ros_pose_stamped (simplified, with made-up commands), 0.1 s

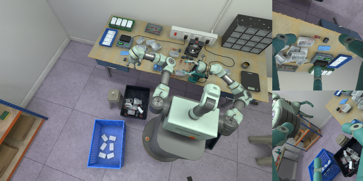R 496 75 296, -1 99 -15, 17 -15 -97, 100, tips 0 -58 147, 50 29 146, -50 29 146. L 425 520 247, 27 21 -94, -80 60 -9, 88, tips 0 52 147, 45 -26 147, -45 -26 147. Base. Camera -267 236 1275, 39 15 -91, 31 -95 -2
right_pose: {position: {x: 0.4960, y: 0.0750, z: 0.2955}, orientation: {x: -0.756, y: -0.068, z: -0.054, w: 0.649}}
right_gripper: {position: 0.0999}
right_thumb: {thumb_x: 0.0000, thumb_y: -0.0583, thumb_z: 0.1466}
right_index: {index_x: 0.0499, index_y: 0.0290, index_z: 0.1463}
right_middle: {middle_x: -0.0500, middle_y: 0.0291, middle_z: 0.1464}
left_pose: {position: {x: 0.4246, y: 0.5202, z: 0.2466}, orientation: {x: -0.447, y: 0.877, z: 0.033, w: 0.171}}
left_gripper: {position: 0.0879}
left_thumb: {thumb_x: 0.0000, thumb_y: 0.0521, thumb_z: 0.1465}
left_index: {index_x: 0.0450, index_y: -0.0260, index_z: 0.1468}
left_middle: {middle_x: -0.0449, middle_y: -0.0257, middle_z: 0.1469}
base: {forward: 0.0000, left: 0.0000, turn_left: 0.000}

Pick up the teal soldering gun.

right_pose: {position: {x: 0.4975, y: 0.0629, z: 0.3003}, orientation: {x: -0.634, y: 0.006, z: -0.150, w: 0.758}}
right_gripper: {position: 0.1002}
right_thumb: {thumb_x: 0.0000, thumb_y: -0.0581, thumb_z: 0.1467}
right_index: {index_x: 0.0496, index_y: 0.0291, index_z: 0.1463}
right_middle: {middle_x: -0.0498, middle_y: 0.0292, middle_z: 0.1463}
left_pose: {position: {x: 0.4245, y: 0.5204, z: 0.2466}, orientation: {x: -0.448, y: 0.877, z: 0.033, w: 0.171}}
left_gripper: {position: 0.0888}
left_thumb: {thumb_x: 0.0000, thumb_y: 0.0524, thumb_z: 0.1470}
left_index: {index_x: 0.0453, index_y: -0.0256, index_z: 0.1469}
left_middle: {middle_x: -0.0452, middle_y: -0.0258, middle_z: 0.1469}
base: {forward: 0.0000, left: -0.0001, turn_left: 0.000}
